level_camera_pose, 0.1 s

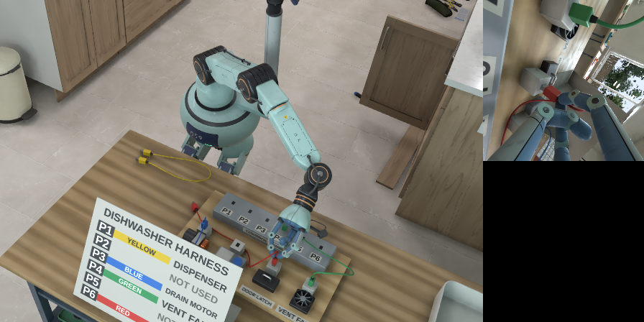R 208 1230 815, -43 47 -77, -32 -88 -36, 13, tips 0 28 101, 3 -2 139, -12 1 145. Base. Camera 1333, 6 72 69, 100 -9 0
R552807454457547423468412464013t500500500i500500500m500500500 B500500500

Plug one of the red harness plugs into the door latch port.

R552809454457547423468412464017i482497487m517497491
